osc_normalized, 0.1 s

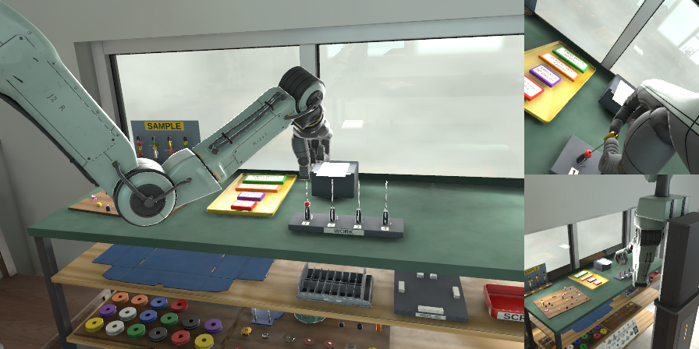R 571 -336 125, 7 1 -100, 100 7 7, 1, tips 22 42 128, 24 69 131, 8 53 78, -14 50 69. Base. Camera -364 -591 466, 88 35 -32, 35 -94 -6

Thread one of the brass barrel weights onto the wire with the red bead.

[-0.006, 0.001, -0.053, 0.000, 0.000, 0.000, 0.99, 0.000, 0.000, 0.000, 0.000, 0.000, 0.000, 0.000, 0.000, 0.000, 0.000, 0.000, 0.000, 0.000, 0.000, 0.000]
